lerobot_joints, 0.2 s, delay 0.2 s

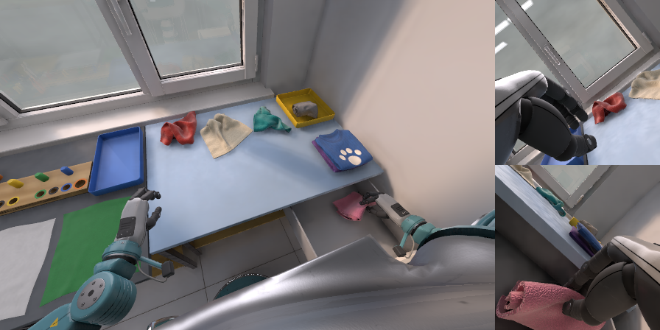R joints -26 13 49 84 110 -49 -95, 258 -526 683, 49 0 -87, 87 0 49, 5, tips 11 31 124, 22 49 125, 4 53 126. L joints 15 50 -60 134 -45 -58 85, 426 141 847, 61 -18 -77, -77 10 -63, 20, tips 15 -29 124, 21 -64 125, 4 -64 125. Torso joints 263. Base. Head -20 54. Camera 154 -25 1307, 55 -20 -81, -34 -94 0
{"right_j1.pos": -25.5, "right_j2.pos": 12.7, "right_j3.pos": 48.6, "right_j4.pos": 84.4, "right_j5.pos": 109.9, "right_j6.pos": -48.7, "right_j7.pos": -94.6, "right_grip.pos": 6, "right_thumb_x.pos": 10.5, "right_thumb_y.pos": 31.0, "right_thumb_z.pos": 124.2, "right_index_x.pos": 21.9, "right_index_y.pos": 49.3, "right_index_z.pos": 125.4, "right_middle_x.pos": 4.2, "right_middle_y.pos": 53.4, "right_middle_z.pos": 126.4, "left_j1.pos": 15.4, "left_j2.pos": 50.0, "left_j3.pos": -59.5, "left_j4.pos": 134.4, "left_j5.pos": -45.1, "left_j6.pos": -57.9, "left_j7.pos": 85.2, "left_grip.pos": 21, "left_thumb_x.pos": 15.2, "left_thumb_y.pos": -29.0, "left_thumb_z.pos": 124.5, "left_index_x.pos": 21.3, "left_index_y.pos": -64.4, "left_index_z.pos": 125.3, "left_middle_x.pos": 3.9, "left_middle_y.pos": -64.4, "left_middle_z.pos": 125.3, "t1.pos": 262.8, "forward.pos": 0.0, "left.pos": 0.0, "turn_left.pos": 0.0, "pan.pos": -20.1, "tilt.pos": 54.5}

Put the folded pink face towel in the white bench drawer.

{"right_j1.pos": -27.2, "right_j2.pos": 13.2, "right_j3.pos": 47.6, "right_j4.pos": 81.5, "right_j5.pos": 107.3, "right_j6.pos": -48.4, "right_j7.pos": -94.5, "right_grip.pos": 0, "right_thumb_x.pos": 16.3, "right_thumb_y.pos": 47.1, "right_thumb_z.pos": 119.9, "right_index_x.pos": 20.2, "right_index_y.pos": 39.6, "right_index_z.pos": 121.4, "right_middle_x.pos": 4.3, "right_middle_y.pos": 46.5, "right_middle_z.pos": 123.0, "left_j1.pos": 15.4, "left_j2.pos": 50.0, "left_j3.pos": -59.5, "left_j4.pos": 134.4, "left_j5.pos": -45.1, "left_j6.pos": -57.9, "left_j7.pos": 85.2, "left_grip.pos": 21, "left_thumb_x.pos": 15.2, "left_thumb_y.pos": -28.5, "left_thumb_z.pos": 124.7, "left_index_x.pos": 21.3, "left_index_y.pos": -64.4, "left_index_z.pos": 125.3, "left_middle_x.pos": 3.9, "left_middle_y.pos": -65.1, "left_middle_z.pos": 125.3, "t1.pos": 262.8, "forward.pos": 0.0, "left.pos": 0.0, "turn_left.pos": 0.0, "pan.pos": -20.1, "tilt.pos": 54.5}
